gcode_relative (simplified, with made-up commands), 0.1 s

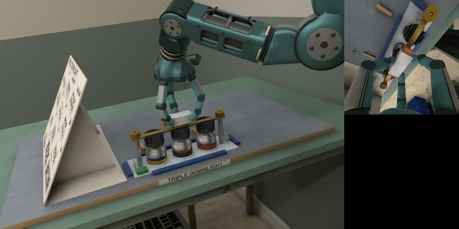R 310 271 950, -1 0 -100, -99 -16 1, 42, tips 0 -25 153, 27 16 153, -28 16 152. Base. Camera -369 391 1219, 92 -14 -36, -19 -97 -11

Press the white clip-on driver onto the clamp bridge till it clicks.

G91 G1 X0.3 Y0.0 Z-2.2 A0.0 B0.0 C0.0 S27.1
